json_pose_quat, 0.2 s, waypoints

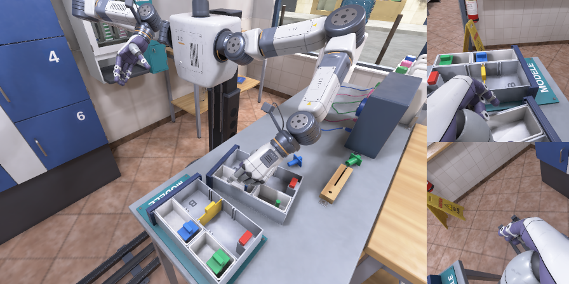R 433 44 1171, 39 73 -56, 67 -64 -36, 96, tips 15 -12 123, 21 106 124, 4 106 125, -13 107 122, -28 104 102. L 404 476 968, 6 -58 -81, -99 -11 1, 38, tips 16 -10 124, 15 -83 126, 6 -43 74, -10 -40 66, -21 -39 60. Base. Camera 767 709 1424, -58 -52 -62, -67 75 -1
{"right": {"position": [0.433, 0.044, 1.171], "rotation": [0.324, -0.841, -0.270, -0.338], "gripper": 0.096, "thumb": [0.015, -0.012, 0.123], "index": [0.021, 0.106, 0.124], "middle": [0.004, 0.106, 0.125], "ring": [-0.013, 0.107, 0.122], "little": [-0.028, 0.104, 0.102]}, "left": {"position": [0.404, 0.476, 0.968], "rotation": [0.208, 0.710, -0.634, 0.227], "gripper": 0.038, "thumb": [0.016, -0.010, 0.124], "index": [0.015, -0.083, 0.126], "middle": [0.006, -0.043, 0.074], "ring": [-0.010, -0.040, 0.066], "little": [-0.021, -0.039, 0.060]}, "base": [0.000, 0.000, 0.000]}

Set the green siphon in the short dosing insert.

{"left": {"position": [0.398, 0.480, 0.980], "rotation": [0.209, 0.699, -0.647, 0.221], "gripper": 0.022, "thumb": [0.016, -0.021, 0.124], "index": [0.015, -0.071, 0.126]}}
